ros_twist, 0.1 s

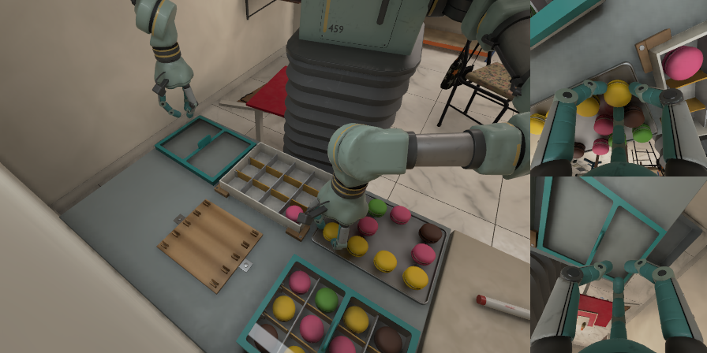R 318 -386 119, 0 0 -100, -23 -97 0, 21, tips 0 -19 147, 16 9 146, -16 9 147. L 471 85 31, 0 0 -100, -12 -99 0, 38, tips 0 25 147, 24 -14 146, -24 -14 146. Base. Camera 801 77 553, -60 -28 -75, -40 92 -2

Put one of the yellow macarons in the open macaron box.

right_twist: {linear: {x: 0.000, y: 0.000, z: 0.000}, angular: {x: 0.00, y: 0.00, z: 0.00}}
right_gripper: {position: 0.022}
right_thumb: {thumb_x: 0.000, thumb_y: 0.000, thumb_z: 0.000}
right_index: {index_x: 0.000, index_y: 0.000, index_z: 0.000}
right_middle: {middle_x: 0.000, middle_y: 0.000, middle_z: 0.000}
left_twist: {linear: {x: -0.009, y: -0.021, z: 0.151}, angular: {x: 0.00, y: 0.00, z: 0.00}}
left_gripper: {position: 0.023}
left_thumb: {thumb_x: 0.000, thumb_y: 0.000, thumb_z: 0.000}
left_index: {index_x: 0.000, index_y: 0.000, index_z: 0.000}
left_middle: {middle_x: 0.000, middle_y: 0.000, middle_z: 0.000}
cmd_vel: {linear: {x: 0.000, y: 0.000}, angular: {z: 0.00}}
